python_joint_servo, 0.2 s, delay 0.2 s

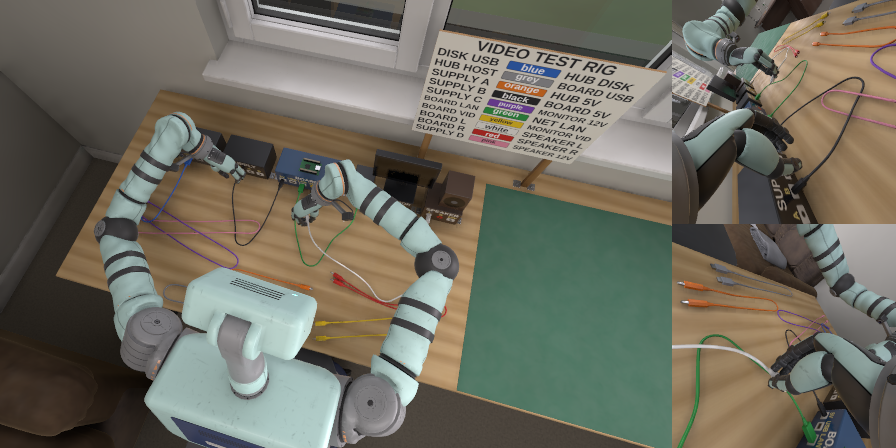R joints 108 40 -73 82 -81 81 99, 531 38 838, 1 0 -100, -47 88 0, 5, tips 13 30 106, 21 47 106, 6 49 106. L joints 71 65 -24 82 143 -113 -25, 596 279 850, 6 0 -100, 2 100 0, 20, tips 13 -23 105, 20 -56 105, 5 -56 106. Torso joints 91. Base. Camera 169 -156 1792, 36 11 -93, 27 -96 -1
right.servo_j([1.877, 0.699, -1.272, 1.439, -1.408, 1.422, 1.723])
right.gripper.move(0.005)
right.move_thumb(0.013, 0.030, 0.106)
right.move_index(0.021, 0.047, 0.106)
right.move_middle(0.006, 0.049, 0.106)
left.servo_j([1.235, 1.137, -0.415, 1.423, 2.494, -1.971, -0.437])
left.gripper.move(0.020)
left.move_thumb(0.013, -0.023, 0.105)
left.move_index(0.020, -0.056, 0.105)
left.move_middle(0.005, -0.056, 0.106)
torso.move(0.091)
base.move(0.000, 0.000, 0.000)

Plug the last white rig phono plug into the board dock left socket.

right.servo_j([1.817, 0.717, -1.285, 1.383, -1.499, 1.203, 2.069])
right.gripper.move(0.000)
right.move_thumb(0.015, 0.054, 0.096)
right.move_index(0.018, 0.038, 0.102)
right.move_middle(0.005, 0.037, 0.101)
left.gripper.move(0.021)
left.move_index(0.021, -0.056, 0.105)
left.move_middle(0.005, -0.056, 0.105)
